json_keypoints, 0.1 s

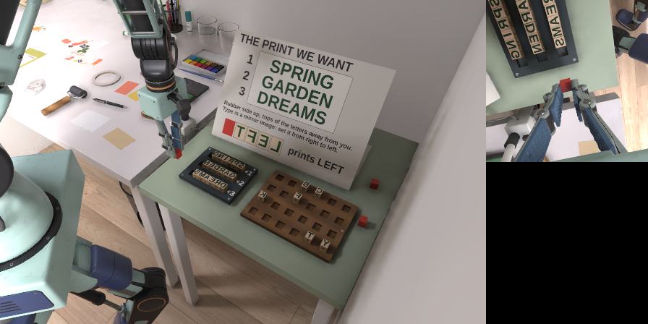R 275 306 77, 1 0 -100, -70 -71 0, 17. Base. Camera 316 -364 673, 14 69 -71, 98 -21 -1
{"arm": {"points": [274.0, 306.7, 196.8, 287.9, 319.5, 76.8, 261.8, 293.2, 76.7]}, "base": [0.0, 0.0, 0.000]}

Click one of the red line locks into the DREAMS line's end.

{"arm": {"points": [293.1, 283.9, 198.8, 300.5, 290.5, 78.8, 286.5, 276.3, 78.8]}, "base": [-0.1, 0.1, 0.000]}
